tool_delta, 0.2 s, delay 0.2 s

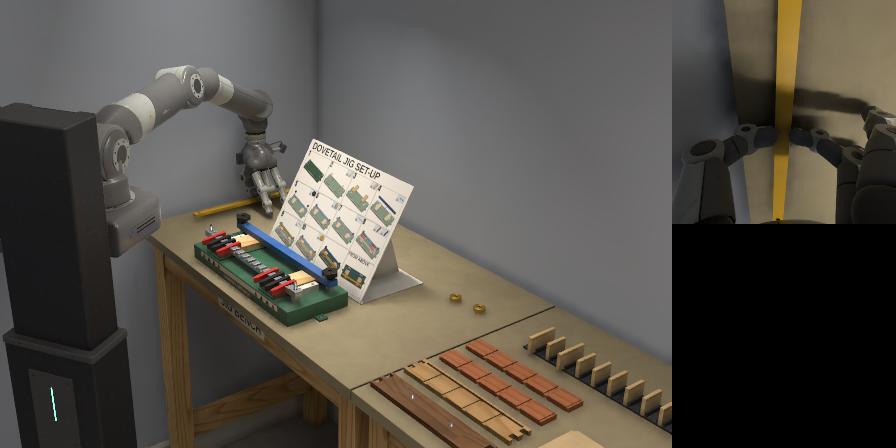R -221 1036 2526, 2 100 -3, 58 -3 -81, 12, tips 0 -20 158, 30 107 170, 0 16 160, -30 107 170. Base. Camera 1053, 0 40 91, 100 0 0

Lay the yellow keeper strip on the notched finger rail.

R500500490500500500488t500515492i500491506m500476485r500491506 B500500500
